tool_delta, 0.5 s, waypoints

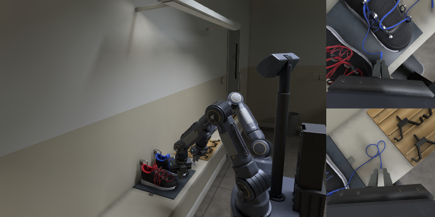R 187 676 1361, -19 91 35, 88 1 47, 14. L 68 675 1150, -6 97 25, 98 1 20, 2. Base. Camera 719, -1 23 97, 100 4 0

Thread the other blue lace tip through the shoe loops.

R491500526494500513500 L494502518499499500498 B500500500
